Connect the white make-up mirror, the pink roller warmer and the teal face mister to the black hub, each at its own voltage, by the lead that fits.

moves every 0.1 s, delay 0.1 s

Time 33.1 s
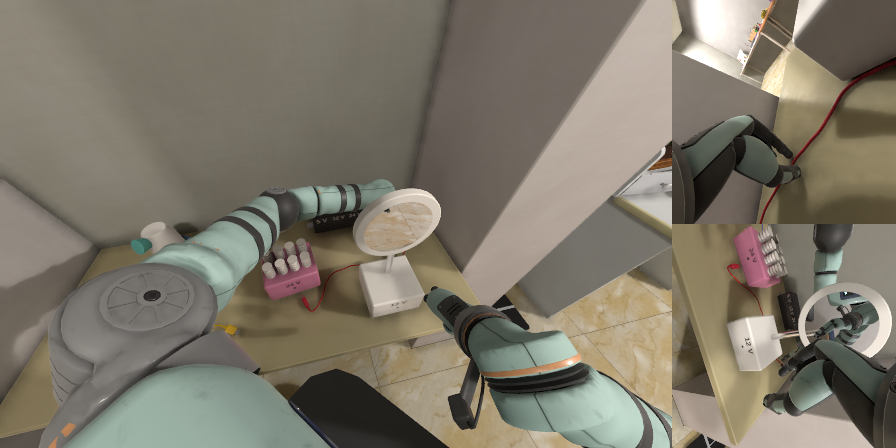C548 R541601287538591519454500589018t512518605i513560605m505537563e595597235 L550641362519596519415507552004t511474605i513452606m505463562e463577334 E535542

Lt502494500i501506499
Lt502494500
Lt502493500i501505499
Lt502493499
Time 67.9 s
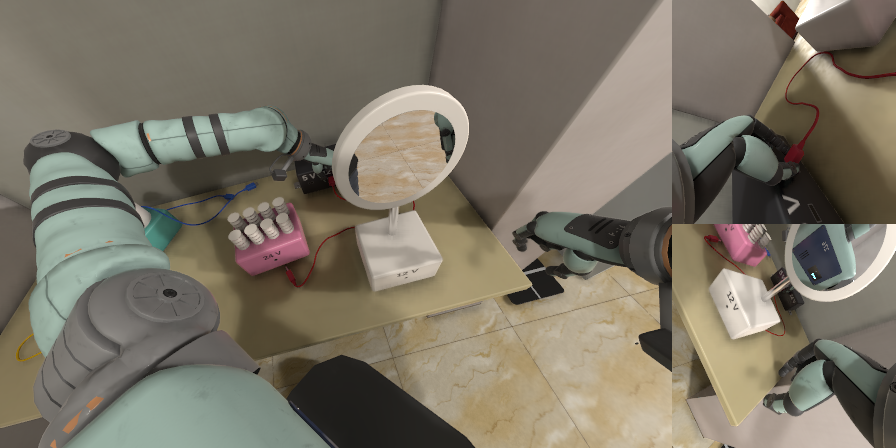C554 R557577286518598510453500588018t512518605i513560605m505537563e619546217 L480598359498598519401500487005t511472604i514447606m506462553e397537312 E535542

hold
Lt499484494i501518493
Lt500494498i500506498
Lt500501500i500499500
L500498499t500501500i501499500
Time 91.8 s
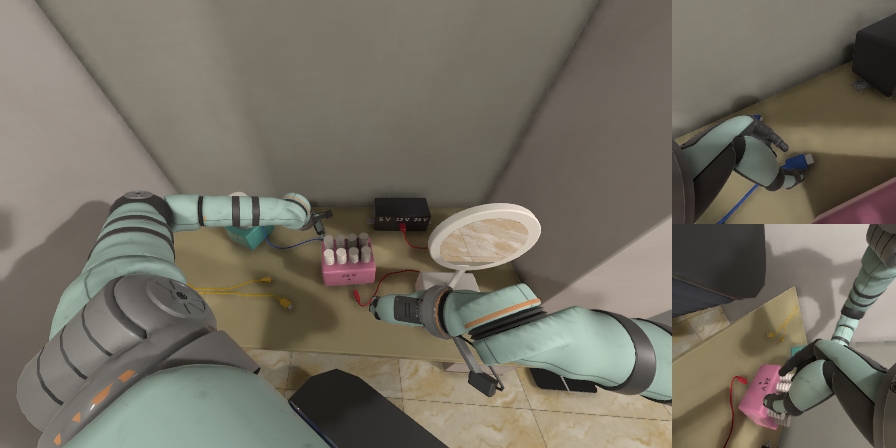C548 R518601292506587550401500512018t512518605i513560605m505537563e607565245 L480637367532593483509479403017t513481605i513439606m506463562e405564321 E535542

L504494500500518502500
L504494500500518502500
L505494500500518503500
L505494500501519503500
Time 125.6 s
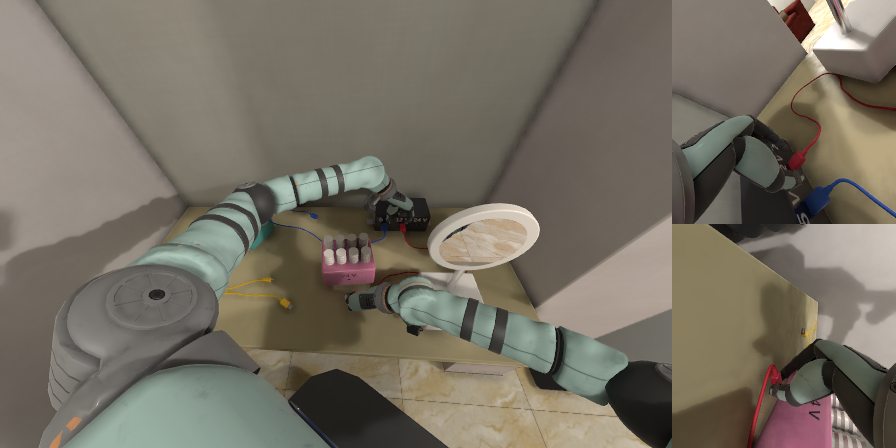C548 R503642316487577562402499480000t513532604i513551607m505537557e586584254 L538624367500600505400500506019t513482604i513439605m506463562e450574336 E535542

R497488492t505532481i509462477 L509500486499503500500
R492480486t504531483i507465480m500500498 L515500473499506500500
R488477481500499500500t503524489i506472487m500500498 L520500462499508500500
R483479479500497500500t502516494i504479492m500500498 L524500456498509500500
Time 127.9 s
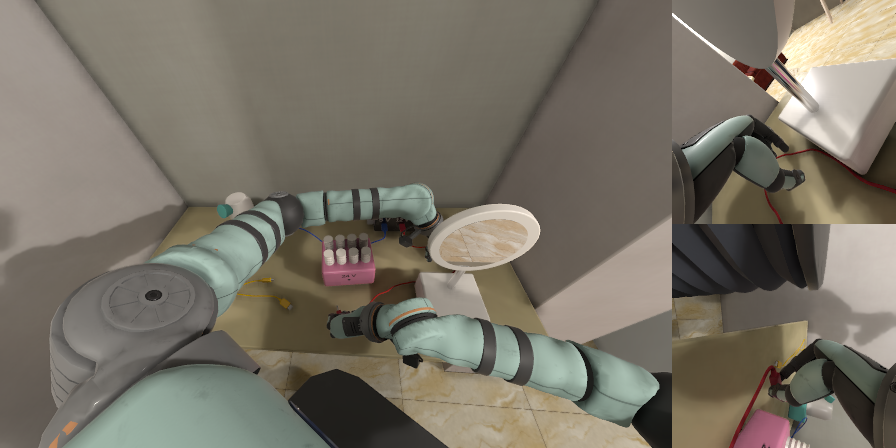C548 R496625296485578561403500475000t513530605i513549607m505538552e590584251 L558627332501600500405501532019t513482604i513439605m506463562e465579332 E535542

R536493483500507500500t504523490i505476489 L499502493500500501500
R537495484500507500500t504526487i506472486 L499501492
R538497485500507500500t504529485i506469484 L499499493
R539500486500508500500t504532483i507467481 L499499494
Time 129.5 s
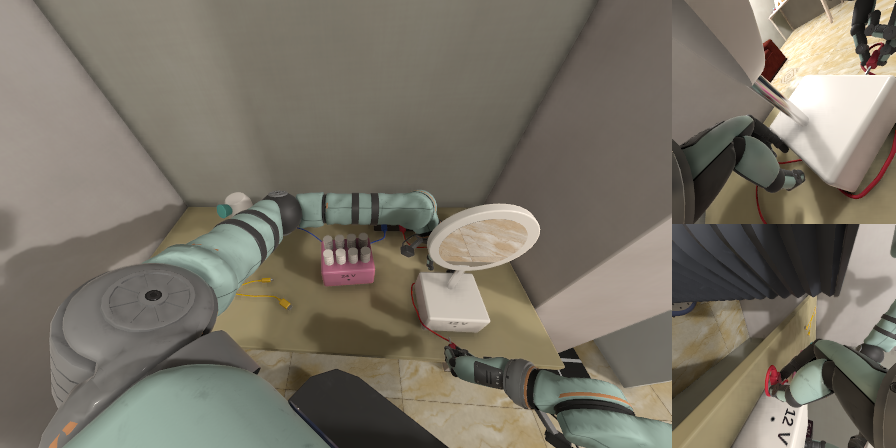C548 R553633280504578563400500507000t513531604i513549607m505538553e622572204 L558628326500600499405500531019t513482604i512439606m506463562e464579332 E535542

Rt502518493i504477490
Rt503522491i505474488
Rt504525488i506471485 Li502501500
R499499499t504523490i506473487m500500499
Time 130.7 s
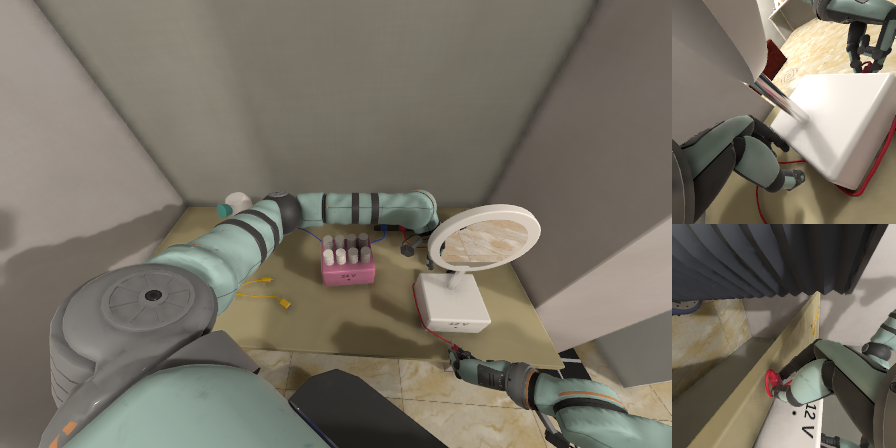C548 R558640281504577563400500506000t507533603i514550607m505538553e622570205 L558628326500600500405500531019t513482604i514439605m506463562e464579332 E535542

R512500497t510531483i507462477
R509499498t512530483i507462476
R504498498
Rt516516494i503486491
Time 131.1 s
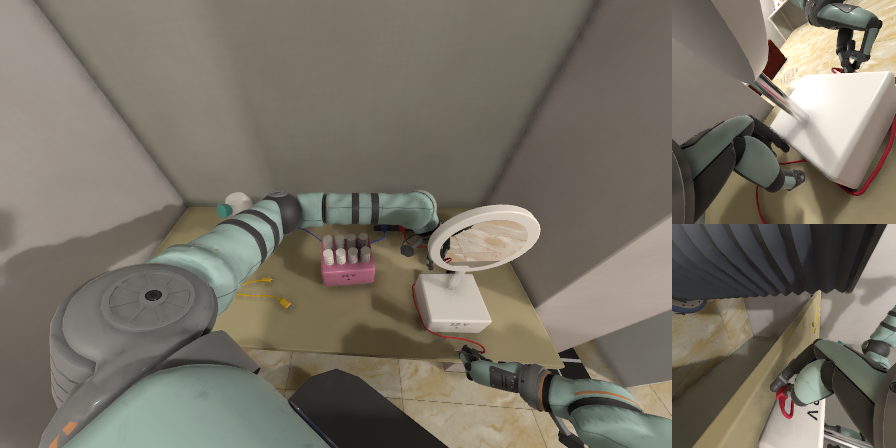C548 R562640280504578563400500507000t508551595i519517590m506539552e623566206 L558628326500600500405500532018t513482604i513440605m506463562e464579332 E535542

R499498499t506500502i497510509m500499500
Rt506503500i498508507 Li500499500
Rt507508497i500502502
R498499499t507514492i503492494m500498500e498510493
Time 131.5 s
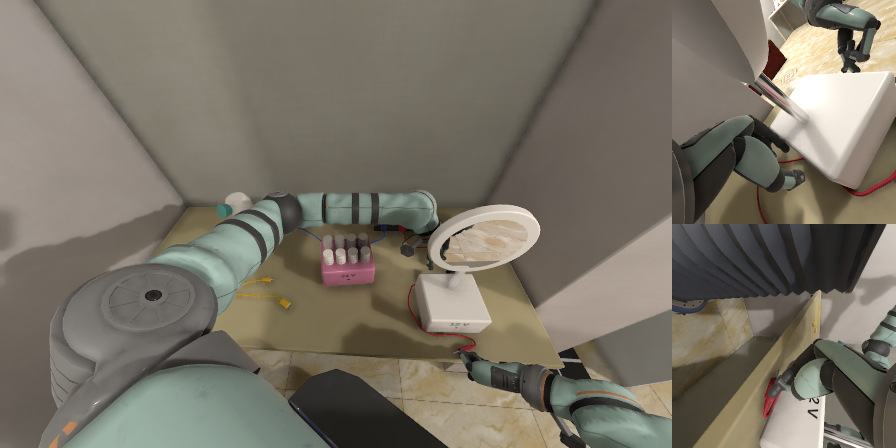C548 R562640280504578563400500507000t510550597i518522595m505540553e623566206 L558628326500600500405500532018t513482604i513440605m506463562e464579332 E535542

Rt506515491i502492493e495522484
Rm500498500e493528479 Li501499501
Rt505508496i501497498m500499499e490532477
Rt503501500i499505504m500500499e486535477
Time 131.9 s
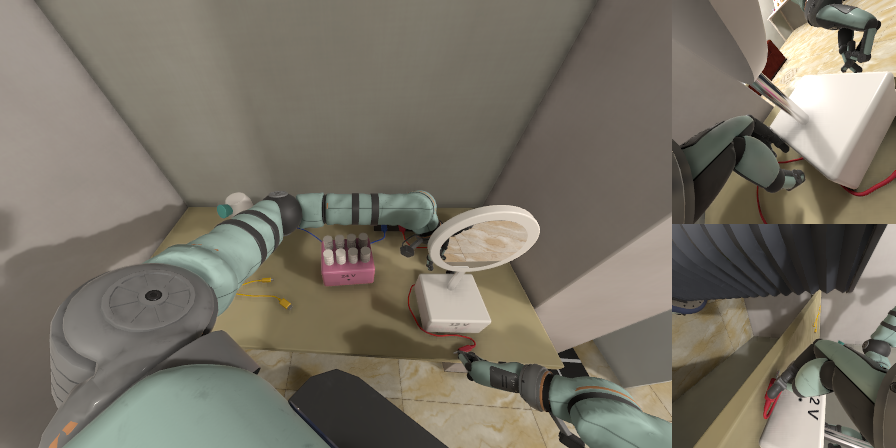C548 R562640280504578563400500506000t510552597i518520594m505541553e620577197 L558628326500600500405500532019t513482604i513439606m506463562e464579333 E535542

Rt502494503i499511508m500501498e482537477
Rt502487505i498517509e478538479
Rt502488505i500517509m500498500e473540481
Rt502489504m500496501e468541483
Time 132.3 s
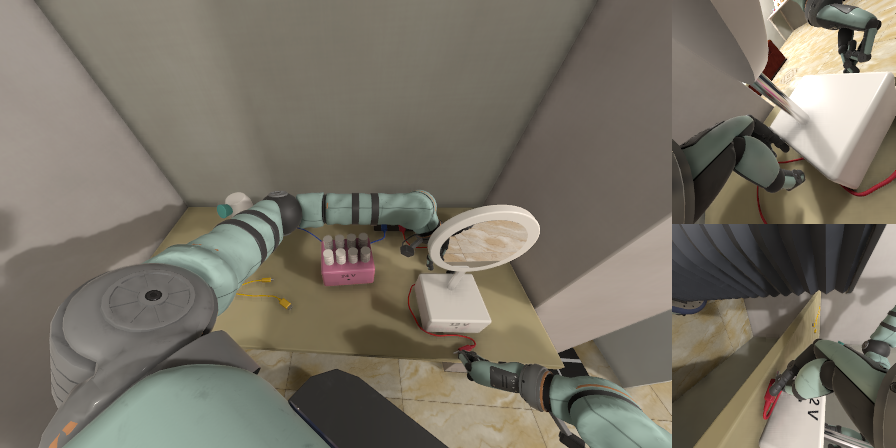C548 R562640280504578563400500506000t509543600i517533602m505541553e611594187 L558628326500600500405500532019t513482604i513439606m506463562e464579333 E535542

Rt502494502m500497503e466538487
Rm500498503e478523494 Li500500499
Ri501504502
hold
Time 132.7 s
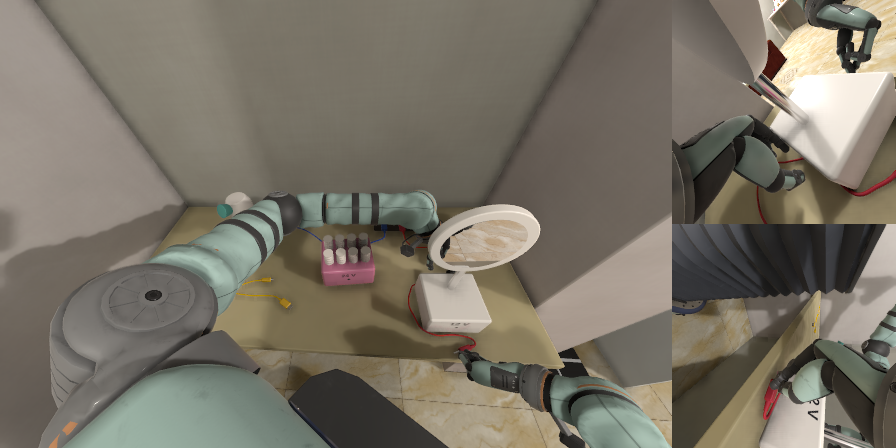C548 R562640280504578563400500506000t508541601i517535603m505537556e602604183 L558628326500600500405500532018t513482604i512440605m506463562e464579333 E535542

Ri501505502m500500501
Rt502496501m500500501
Rm500500501
Li501499501
R500498499i502503501
R500496499500498500500t501494502i501505502m500500501
R500494498500495500500t501487503i500512504m500499503
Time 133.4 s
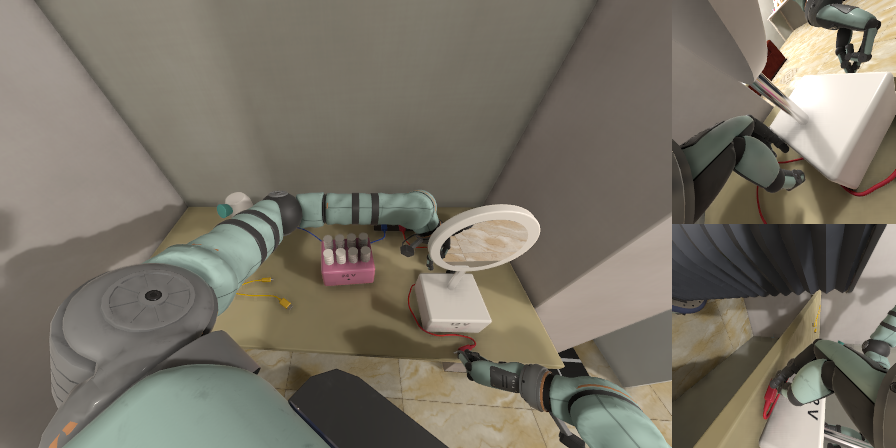C548 R562640280504578563400500506000t508540601i518537604m505537557e602604183 L558628326500600500405500532019t513482604i512439605m506463562e464579333 E535542

R500492497500491500500t501482502i499519503m500500504
R500490498501487500500t502484501i498518501m500500504
R501493498501484501500t502491500i498513500
R501496499500482501500t501496501i498506499
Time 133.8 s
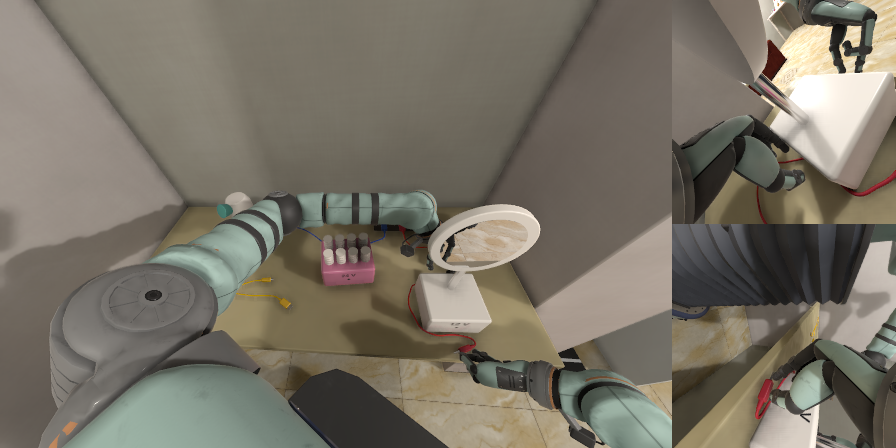C548 R562637279494577563401500490011t510522603i517555608m505537562e606600187 L558628326500600500405500532018t513482604i513439606m506463562e464579333 E535542

R500497500500481500500t501499501i499502499
R500498500501481500500i498500499
R500499500501482500500t501501500i498499499
R500499500500482500500
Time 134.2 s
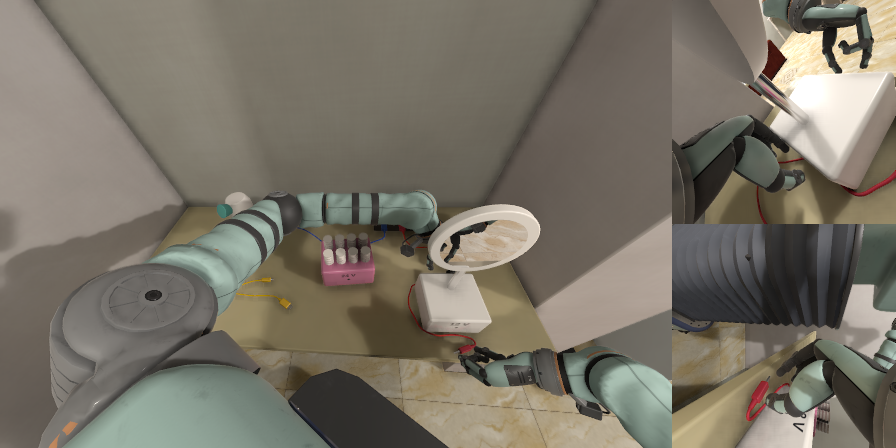C548 R562636279475577559407499462015t511520604i515558606m505537562e609597195 L558628326500600500405500532018t513482604i513439606m506463562e464579333 E535542

R501498500500481500500
R501498500500481500500t501501501i499500500
R501499500500482500500
R500499500500482500500
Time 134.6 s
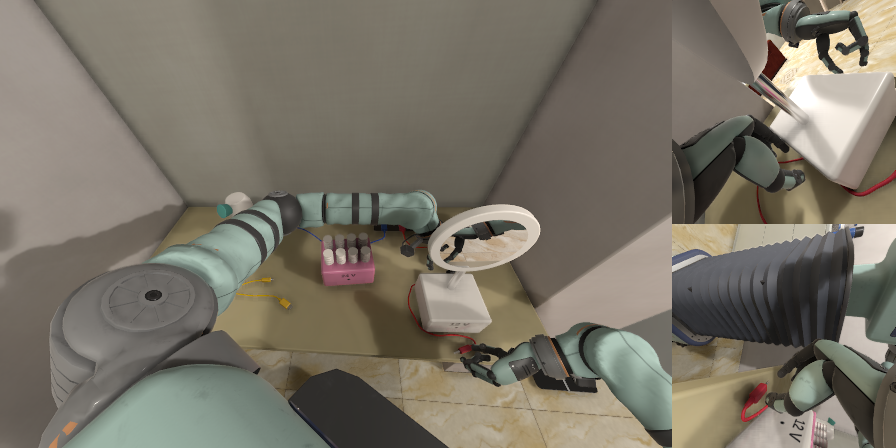C548 R562636279461576551420499440014t512521604i513558606m505537562e610595202 L558628326500600500405500532018t513482604i513439606m506463562e464579333 E535542

R500499500500482500500t501500500
R500498500500482500500 Li501499500
R500498500500482500500
R500499501501482500500
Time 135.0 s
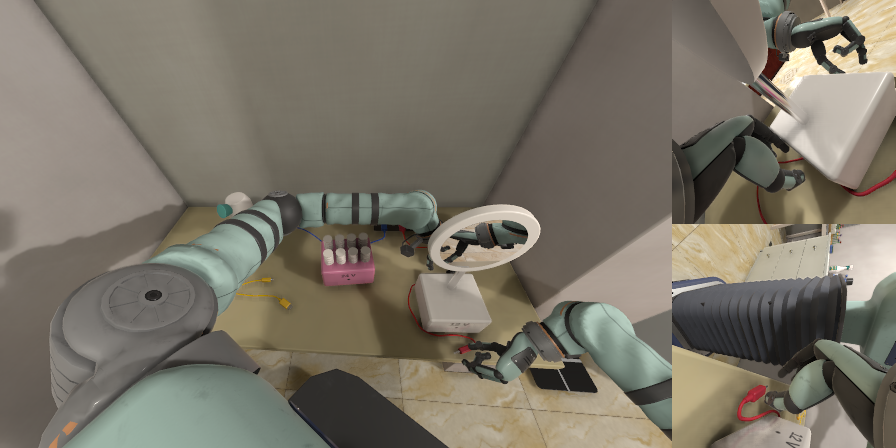C548 R562636279446576537443499418014t513521605i513558606m505537562e610591215 L558628326500600500405500532019t513482604i513439605m506463562e464579332 E535542

R500499501501482500500
R499499500500482500500
R500499502500482500500
R500500504501483499500
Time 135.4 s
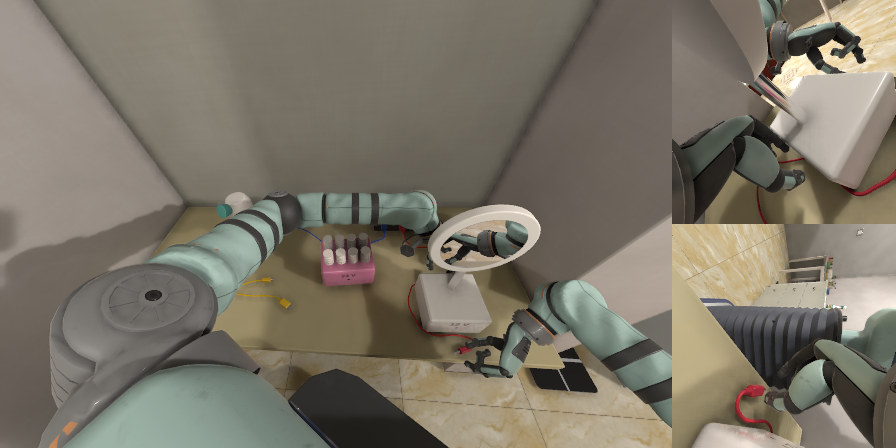C548 R562636279438575523464499407014t513521605i513558606m505537562e609589223 L558628326500600500405500532019t513482604i513439605m506463562e464579332 E535542

R500502504501487499500
R500502504500491500500 Li501500499
R500501502500495500500
Li501500500
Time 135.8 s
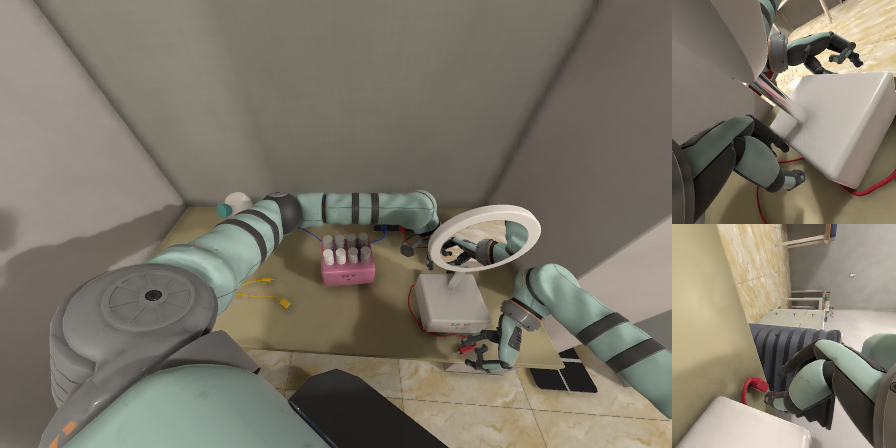C548 R562638281435575509486500401014t513521605i513558606m505537562e605586232 L558628326500600500405500532018t513482604i513440605m506463562e464579332 E535542

hold
hold
R500500499
R501502500
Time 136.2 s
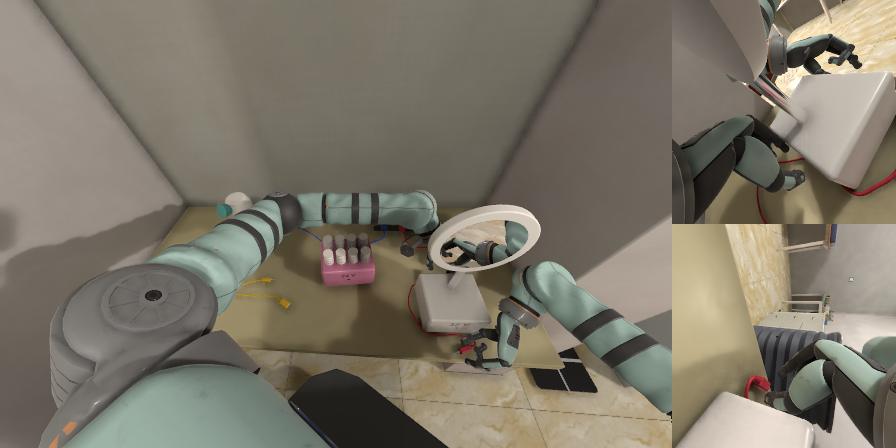C548 R562638281435575509486500401014t513521605i513558606m505537562e605587232 L558628326500600500405500532018t513482604i513440605m506463562e464579332 E535542

R501505501500500499500 Li501499501
R501507500
R501506499
R500503499
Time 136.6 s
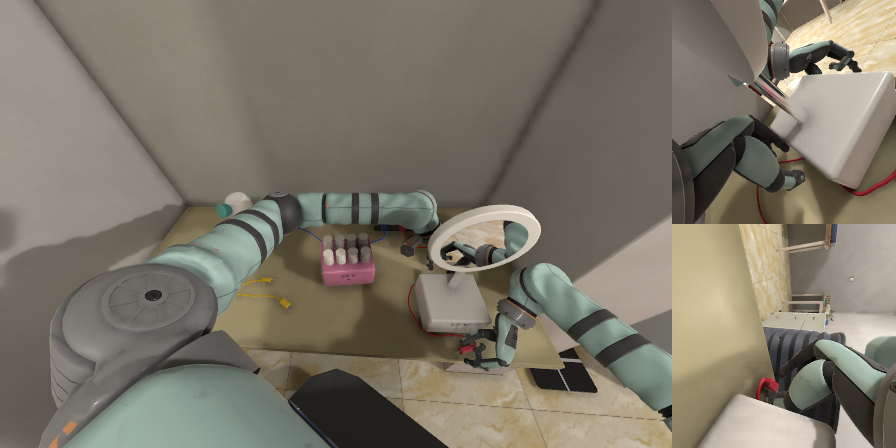C548 R563641282435576509486500401014t513521605i513558606m505537562e604588233 L558628326500600500405500532019t513482604i513439606m506463562e464579332 E535542

R499501499
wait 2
R500499499t501503500i500495499 Li500500499
Rt501505500i500493499
R500499499i500494500
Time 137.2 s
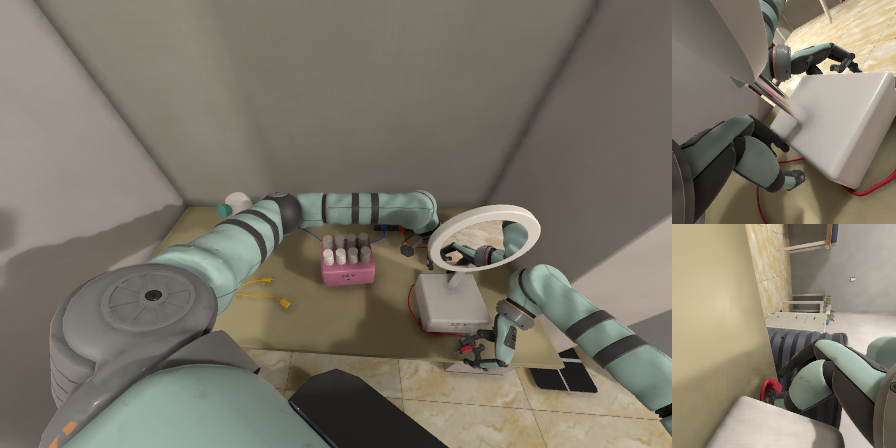C548 R563642282435576509486500401012t511522604i513556605m505537562e604588233 L558628326500600500405500532018t513482604i513440605m506463562e464579332 E535542

Rt501505500i500499500
R500499500t501505500 Li501499501
Rt501505500
Rt501505500
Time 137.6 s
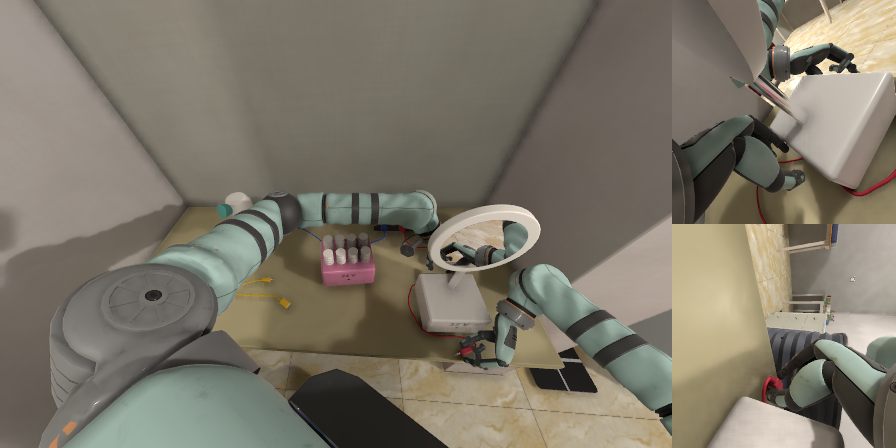C548 R563642282435576509486500401008t511526605i512556606m505537562e604588233 L558628326500600500405500532018t513482604i512440605m506463562e464579332 E535542

Rt501506500
Rt501506500
Rt502506500
Rt502503499i500496499 Li501500500
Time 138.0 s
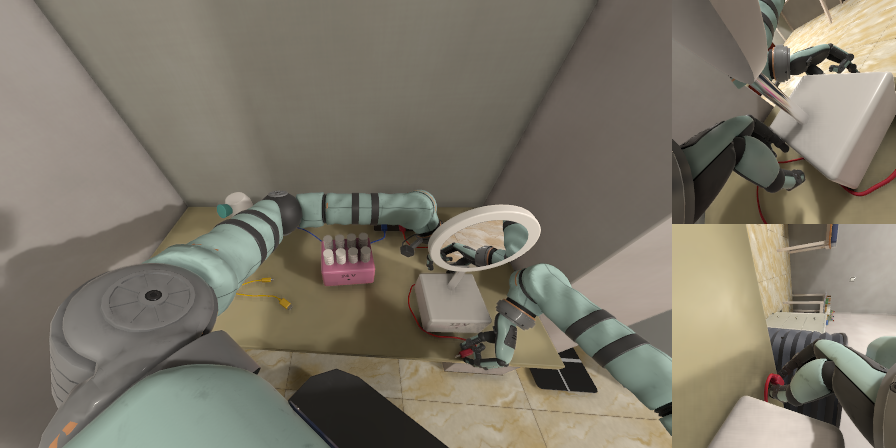C548 R563642282435576509486500401003t511531605i512557606m505537562e604588233 L558628326500600500405500532019t513482604i513439605m506463562e464579332 E535542

Rt502507497i501491498m500500499
Rt503512495i502485496m500500497
Rt503514494i503482494
Rt502512495m500500497
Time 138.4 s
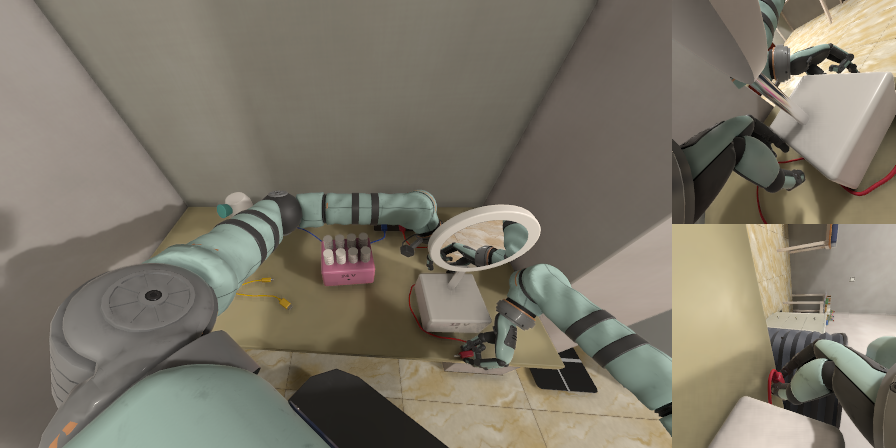C548 R563642282435576509486500401000t512535604i512556606m505537561e604588233 L558628326500600500405500532019t513482604i513439605m506463562e464579333 E535542

Rt502511496m500500497
hold
R500499498m500500497
R500499497t501510496
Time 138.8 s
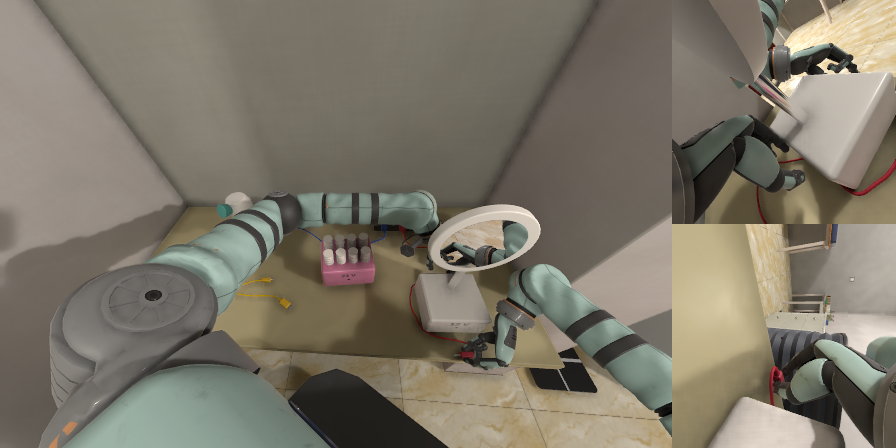C548 R563642282435576509486500401000t512536604i512555606m505537557e604588233 L558628326500600500405500532019t513482604i513439605m506463562e464579333 E535542

R499499496
R499498496m500500498
R499497497i502486496m500500498
R499496498t501507498i501491498m500500498
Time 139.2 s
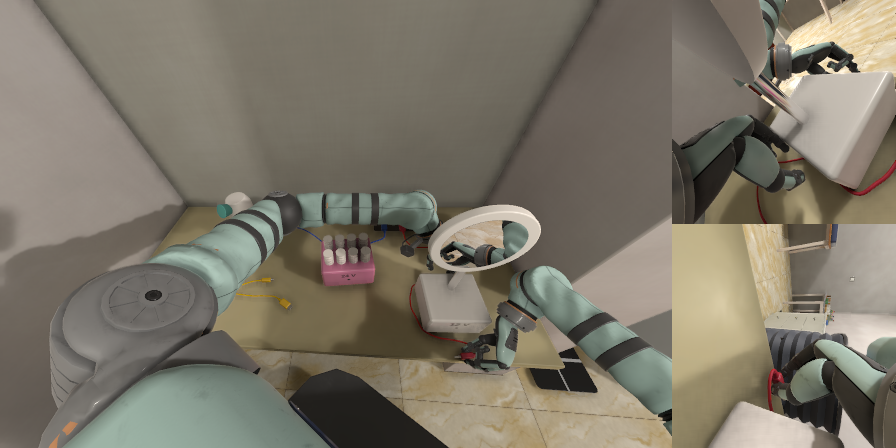C548 R563642281435576509486500401000t511534604i513554605m505537555e604588232 L558628326500600500405500532019t513482604i513439605m506463562e464579332 E535542

R498492499500504501500t501505498i501493498
R496489499500510501500 Li500501500
R495489498500514500500
R494490498500516500500t501508498i501492498
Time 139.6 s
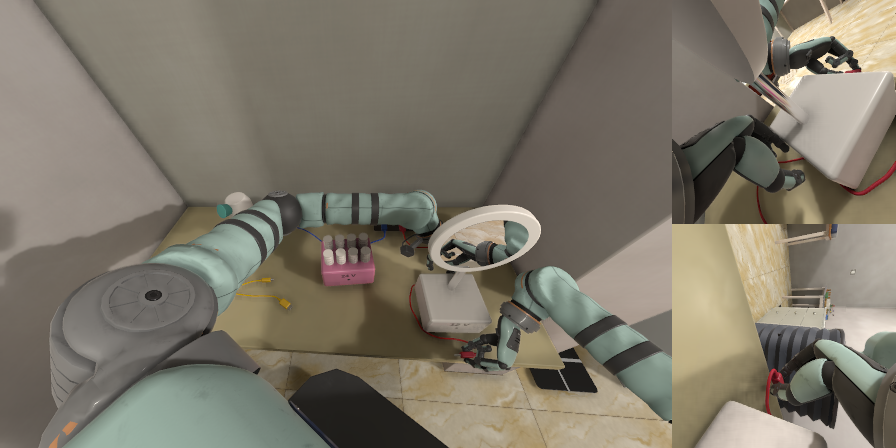C548 R562639281436575516476500403000t512533604i513554605m505537553e607588227 L558628326500600499405500532018t513482604i513440605m506463562e464579332 E535542

R494490499500518500500t501509497i502490497 Li501500500
R494490499500517500500t501511497i502489497m500501500
R496493499500510501500t501512496i502487496
Rt501507498i501492498m500501499
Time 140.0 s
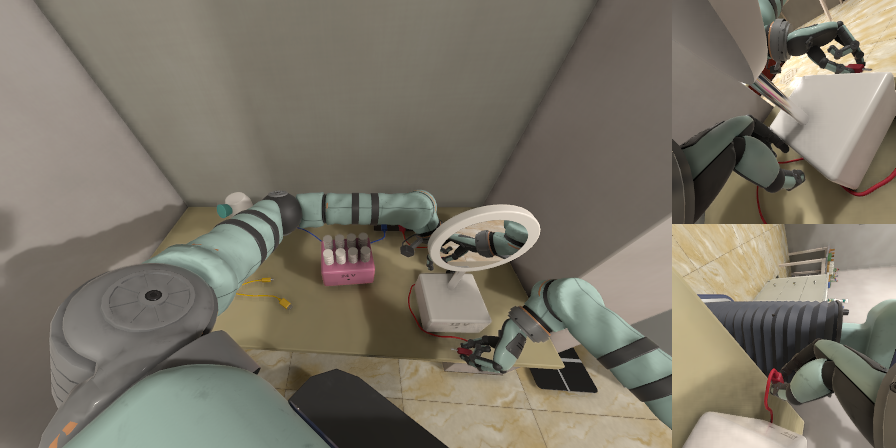C548 R560635282442576531453500412000t512534604i513554605m505538553e609590220 L558628326500600500405500532018t513482604i513440605m506463562e464579332 E535542

Rt500505498i501493498
Rm500500501
Rm500499501
hold
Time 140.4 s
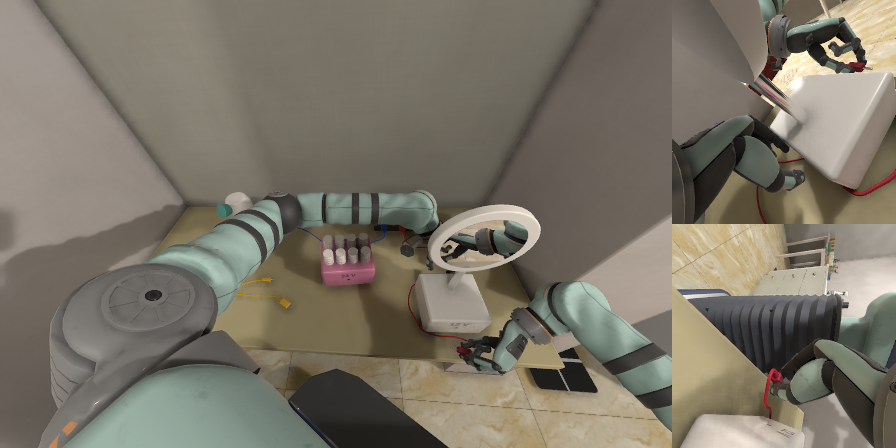C548 R560635282442575531452499412000t512533604i513554605m505538553e609590220 L558628326500600500405500532018t513482604i513440605m506463562e464579332 E535542

R498499499 Li501499500
hold
hold
hold
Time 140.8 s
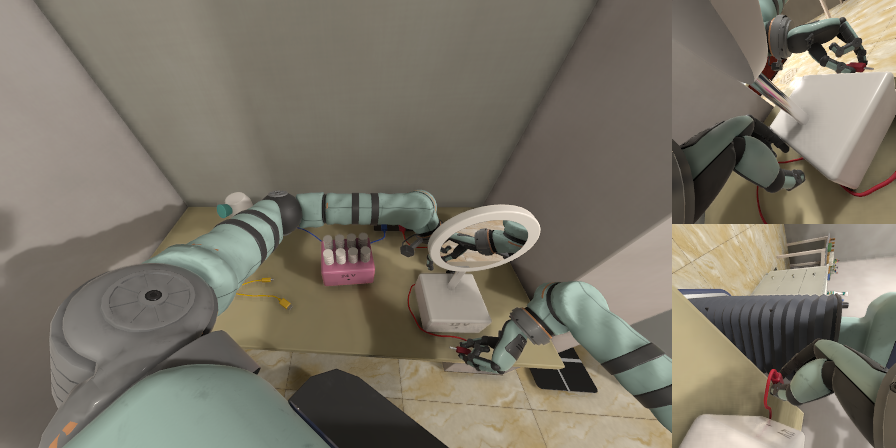C548 R559635282442575531452499412000t512533604i513554605m505537554e609591220 L558628326500600500405500532018t513482604i513440605m506463562e464579332 E535542

R499498499501503499500t501509497i501490497
R498497498501507499500t501510497i501489497
R496496497500512500500
R495494498500516500500m500501499
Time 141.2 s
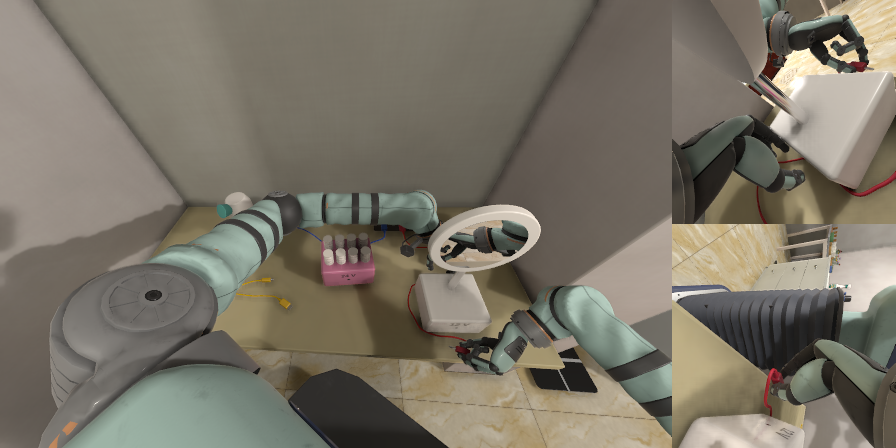C548 R558634281446576537443500418000t512533604i513554605m505537553e609592216 L558628326500600500405500532018t513482604i513440605m506463562e464579332 E535542

R495494498500517500500
R495494497500518500500t501511496i502488496
R495494497500519501500t501510496i502489496 Li500499501
R494494498500518501500t501511496i502488496
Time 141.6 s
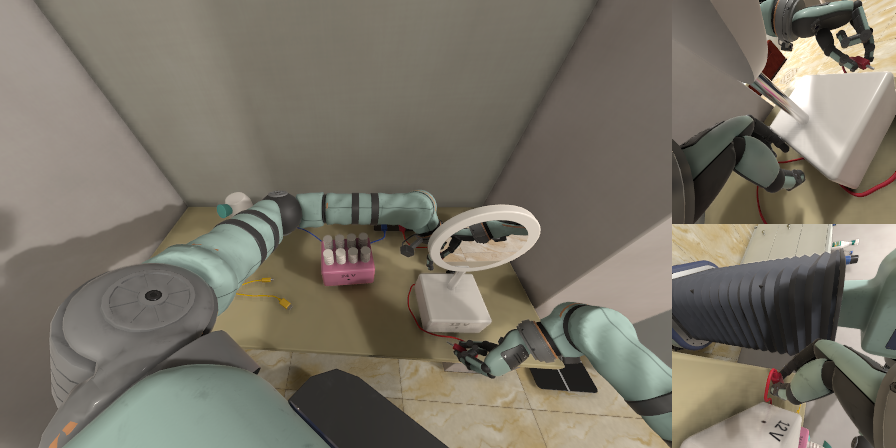C548 R557632281457576549425500434000t512533604i513553605m505538553e610594209 L558628326500600500405500532018t513482604i513440605m506463562e464579332 E535542

R495496498500518500500t501510497i502489497
R496498498500518500500 Li501500500
R497499497500518500500
R498499498501519500500
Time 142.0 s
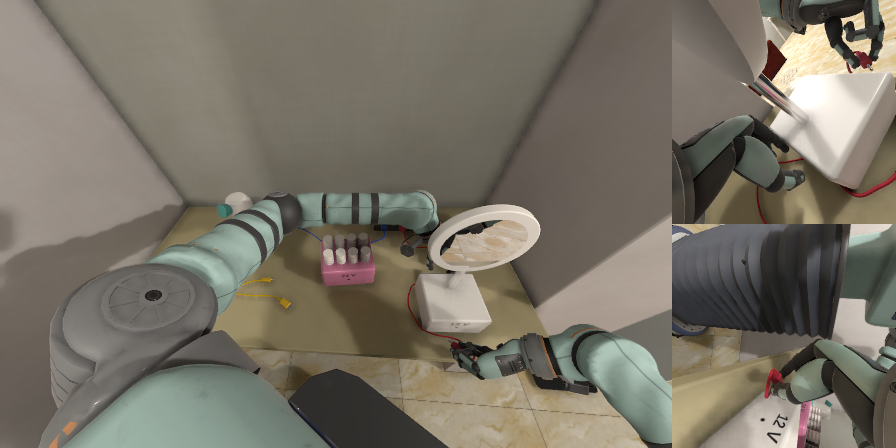C548 R556631281474576560408500461000t512534604i513554605m505538553e609597197 L558628326500600500405500532019t513482604i512439606m506463562e464579333 E535542

R497499498501519500500
R497498498500518500500
R497499498500517500500
R497500498500516500500
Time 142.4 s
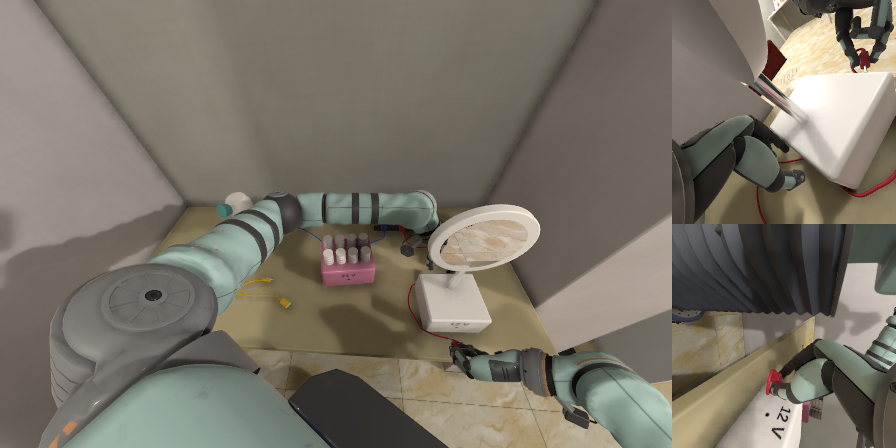C548 R555632281492576565401500488000t512534604i513554605m505538553e606600190 L558628326500600500405500532019t513482604i513439606m506463562e464579333 E535542

R497499499500513500500
R498498499501509500500
Li501500499
hold
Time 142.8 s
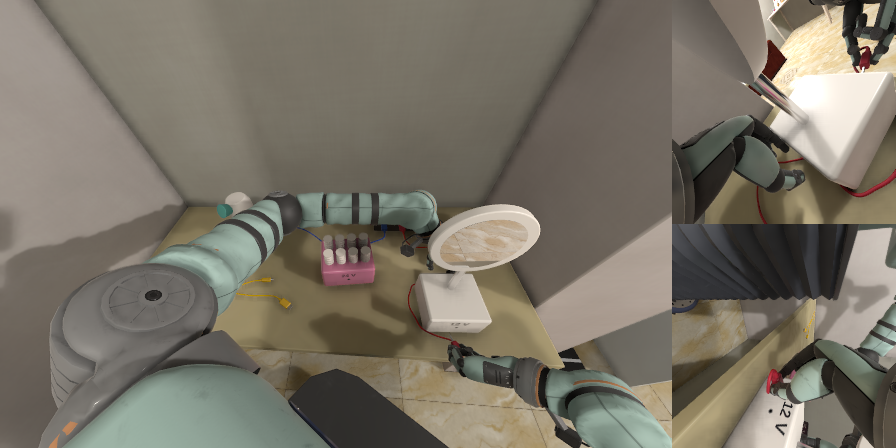C548 R555632281501575566400500502000t512534604i513554605m505538553e604603187 L558628326500600500405500532018t513482604i513439605m506463562e464579333 E535542

hold
hold
R500499500500502500500
R501500500500505500500 Li501499501
R503501501501509500500e489509494 L500498497
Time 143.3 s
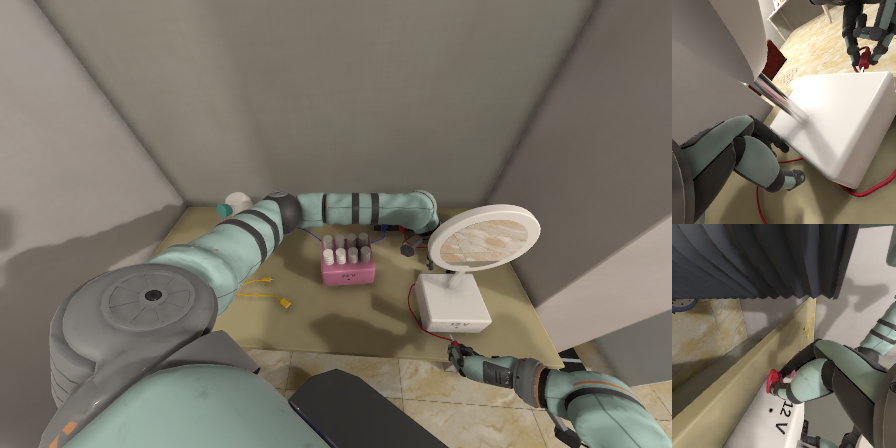C548 R555632281503575566400500504000t512534604i513554605m505538553e603603186 L558628326500600500405500532018t513482604i513440605m506463562e464579333 E535542

R504502502501511500500 Li501499501
R504503503501512501500t502511496i501488496
R505502503502511501500 L499499496
R503501502 Li501499500
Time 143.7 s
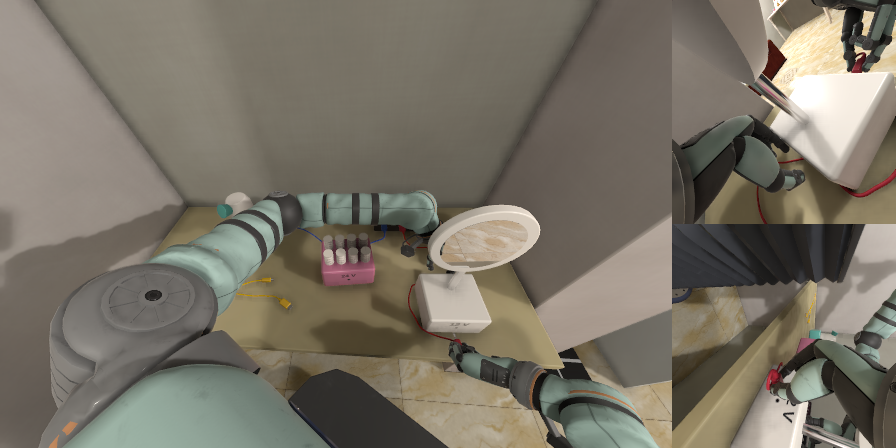C548 R558634283513575565402499521000t512534604i513554605m505538553e597608183 L558628326500600500405500532018t513482604i513440605m506463562e464579333 E535542

R501499502
R500499501500501499500
hold
hold
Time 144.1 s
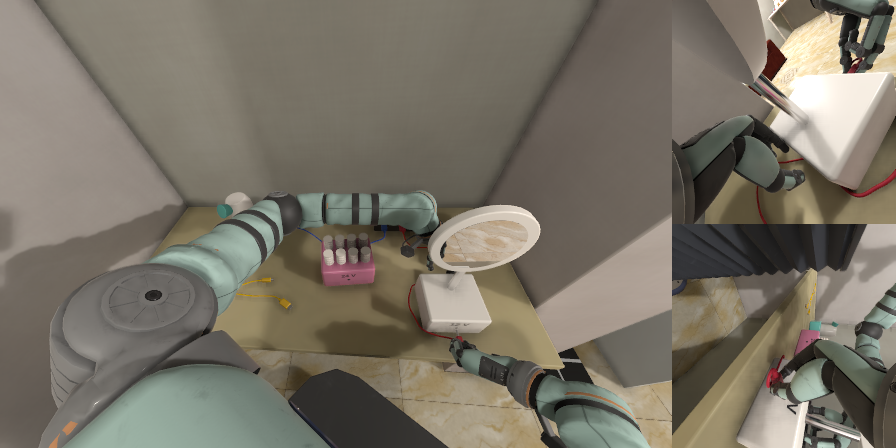C548 R559634284515574565403499524000t512534604i513554605m505538553e597609183 L558628326500600500405500532018t513482604i513440605m506463562e464579332 E535542

R499498499t502513495i502486496
R500498500t502516493i503484494
R500498501i503483494
R500498502
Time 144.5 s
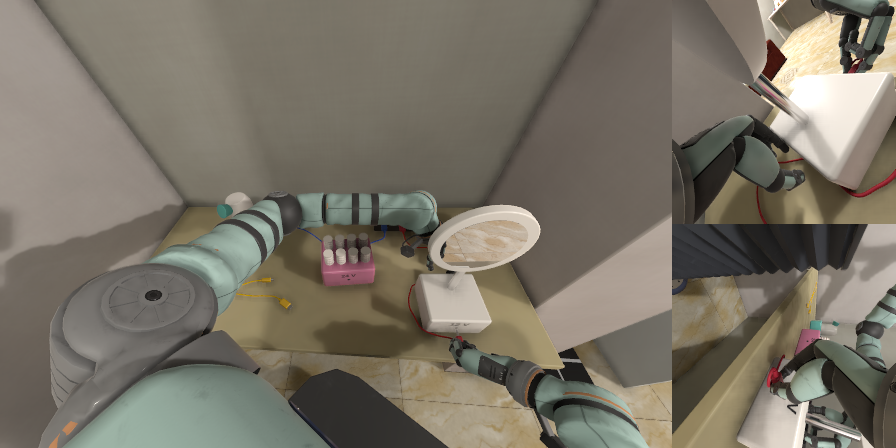C548 R559634284516574565403499524000t512534604i513554605m505538552e597609183 L558628326500600500405500532018t513482604i513440605m506463562e464579332 E535542

Li501498500
R499499501
R499499502
R500498502 Li501498501
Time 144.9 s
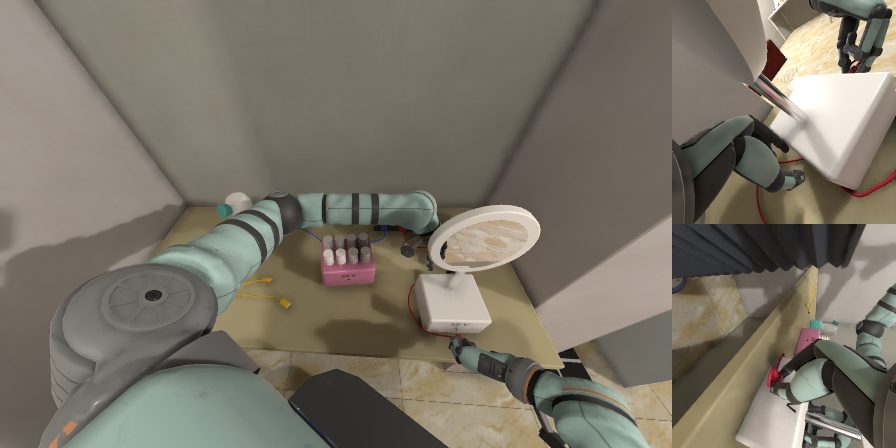C548 R559634285516574565403499524000t512534604i513553605m505538552e597609184 L558628326500600500405500532018t513482604i513440605m506463562e464579332 E535542

hold
hold
Rt502519492i503480492 Li502499500
Rt502516494i503483494
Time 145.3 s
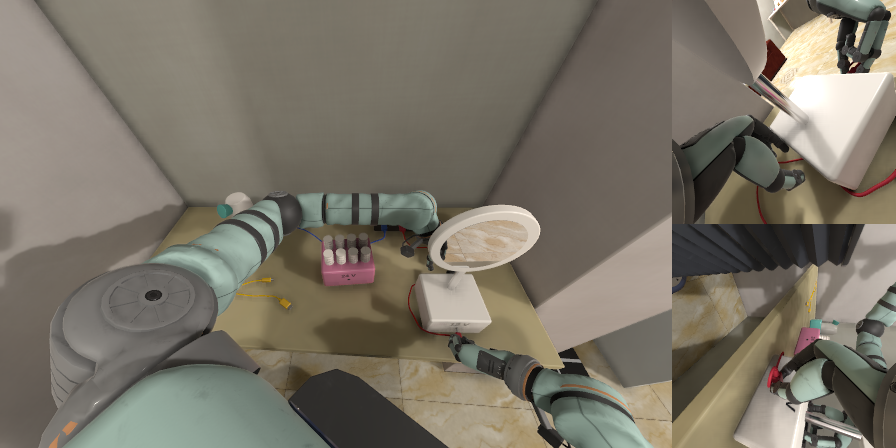C548 R559634286516574565403499524000t513534604i513553605m505538552e597609185 L558628326500600500405500532019t513482604i512439606m506463562e464579333 E535542

Rt503519492i504480492
R500499500500499500500t503522489i504476490 L500499496
R500499501t501516494i501483494 L500499495
R500499502500498500500 L499499494
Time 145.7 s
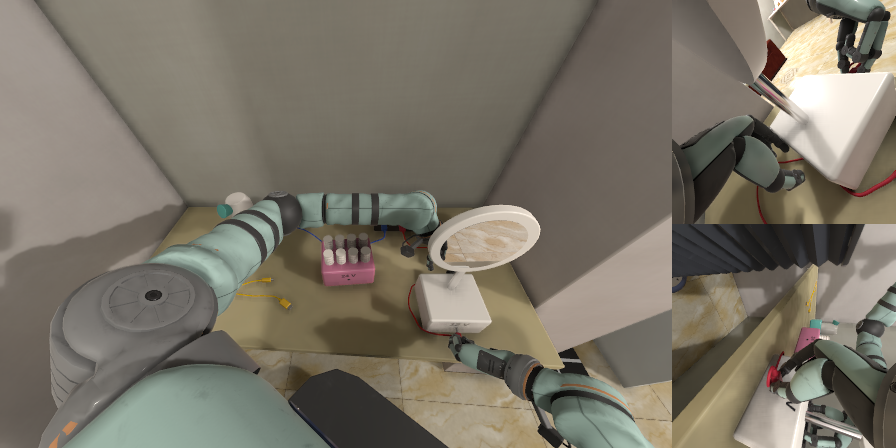C548 R559634286515574565403499524000t513535604i516553606m505538553e597609185 L558628326500600500405500531018t513482604i513440605m506463562e464579332 E535542

Rt502519492i501480492 L499499494
R500498502501499500500t503523489i504476490 L500500494
R500498503501499500500t503526487i505473488
R500499502500499500500t504529484i506471485
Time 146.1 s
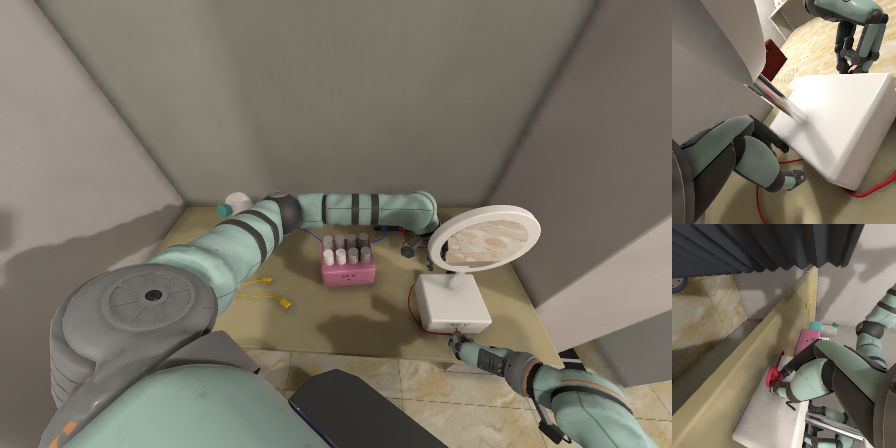C548 R559634287513574566402499521000t514534604i513553605m505538552e598608187 L558628325500600500405500531018t513482604i512440605m506463562e464579332 E535542

Rt504532481i507468483 L499500494
Rt504533480i507467481
hold
hold
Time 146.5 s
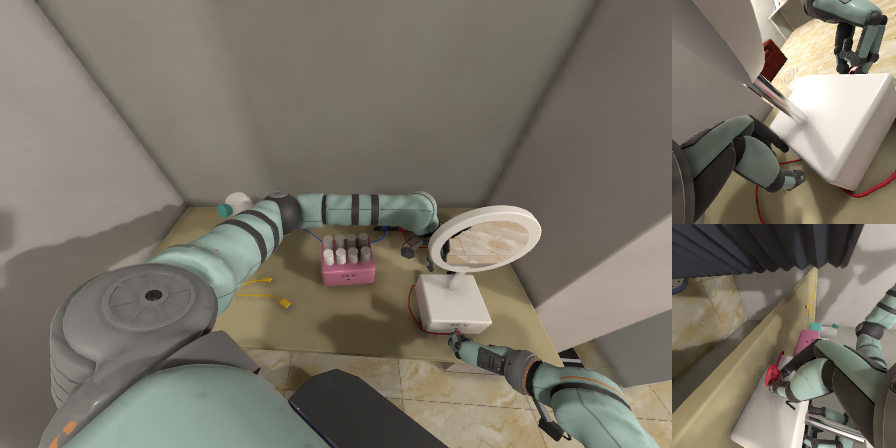C548 R559634287513574566402499520000t514535604i513553605m505538552e599608187 L558628325500600500405500531019t513482604i512439605m506463562e464579333 E535542

R501499502501499500500 Li503500500
R501499504
R501499505500498500500 L500500495
R501499505500498500500 L499500494i503501501
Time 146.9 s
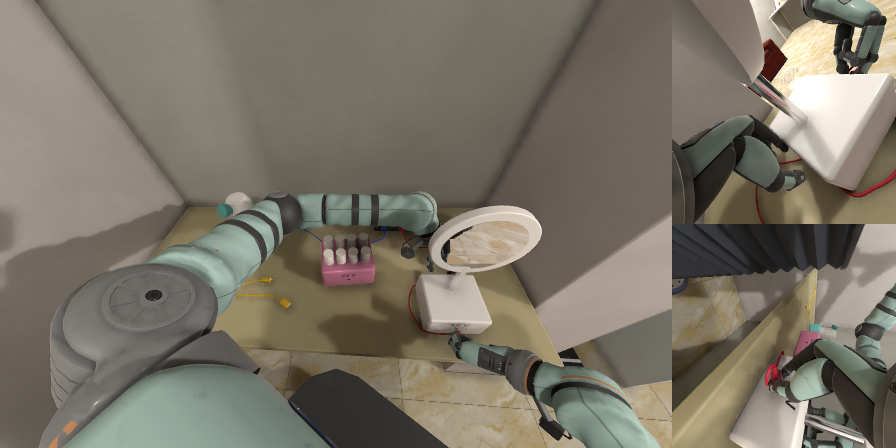C548 R559634288511574566402498519000t515535604i513553605m505538552e600607188 L558628326500600500405500531019t513482604i512439605m506463562e464579333 E535542

R502499505500498500500 L499500494
R502499505
R502499505
R501499505501500499500
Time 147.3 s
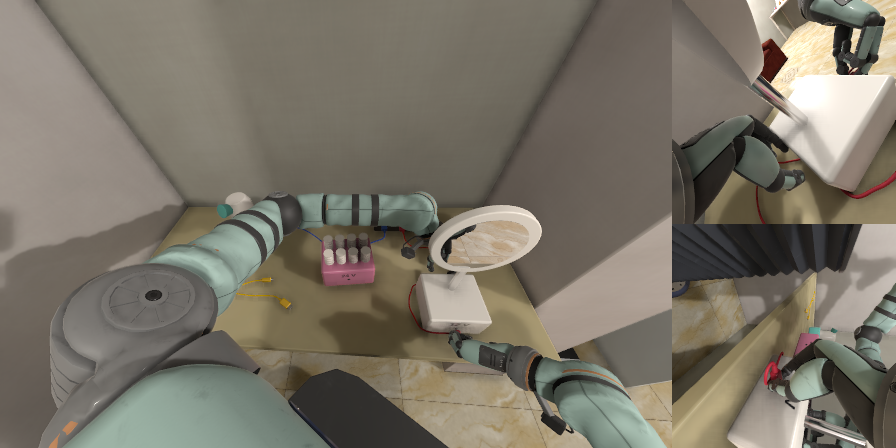C548 R559634288509575566401498516000t517535604i513552605m505538552e601606189 L558628325500600500405500531019t513482604i512438606m506463562e464579333 E535542

Li504502500
hold
Li505502500
R502499504501500500500 L498500492
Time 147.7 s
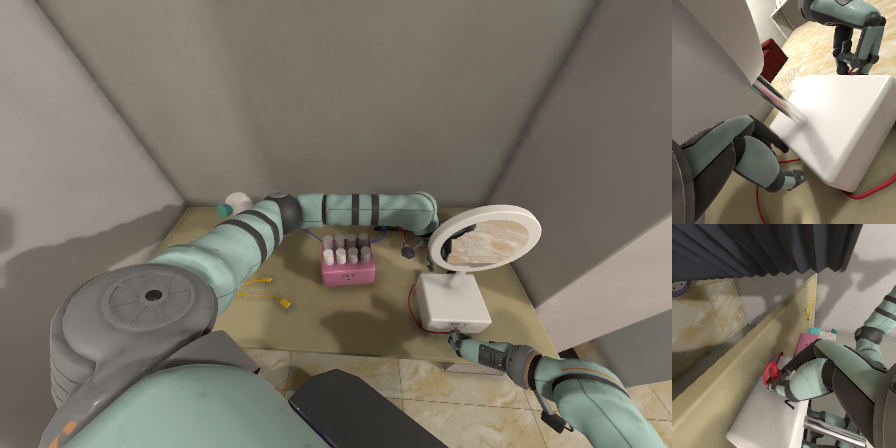C548 R559634289509574566401499515000t517535604i513552605m505538552e601606190 L558628326500600499405500530019t513482604i512439605m506463562e464579333 E535542

R502499505501499500500
R502500505500498500500 L499501492
R502500505 L499501491
R502500506501499499500
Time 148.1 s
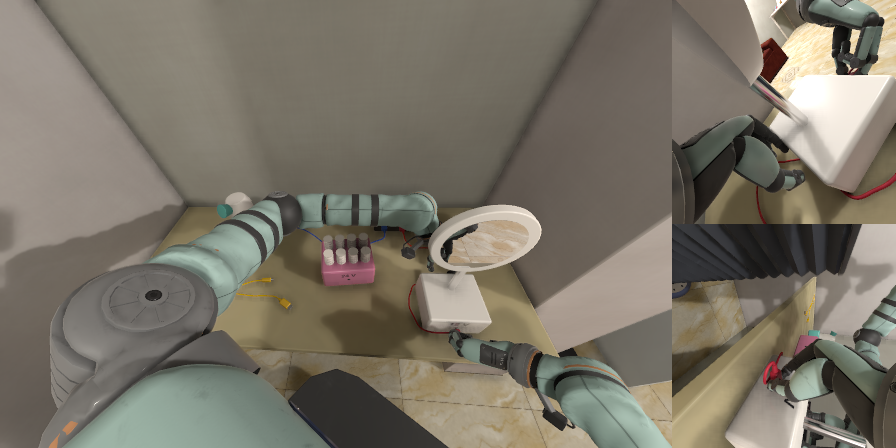C548 R559634289506575566401498512000t517535604i513552605m505538552e602605191 L558628325500600500405500530019t513482604i512439605m506463562e464579332 E535542

R502500505501499499500 L498501491i505502500
R502500504500499500500
hold
Li506502500
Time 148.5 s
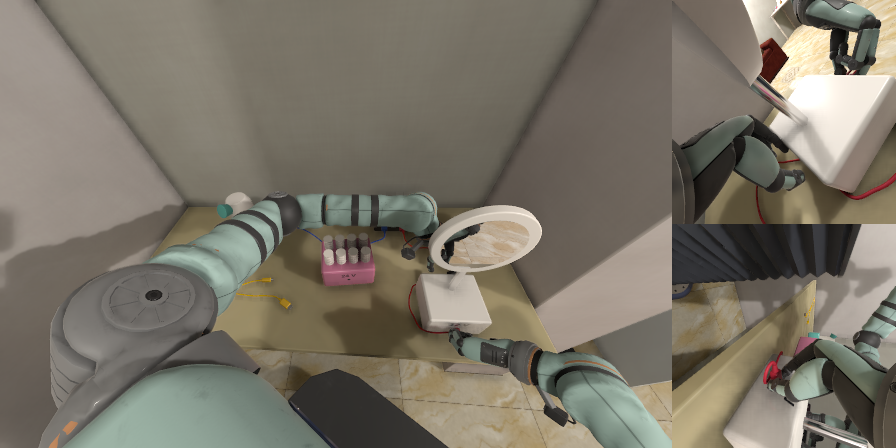C548 R559634290505575566400498509000t518535604i513552605m505538552e602605191 L558628325500600500405500530018t513482604i512440605m506463562e464579333 E535542

hold
hold
R501500502501503499500 L499500493
R501500500501505499500 L499500495i505501501
R501500499501505500500 L499499497i505501501
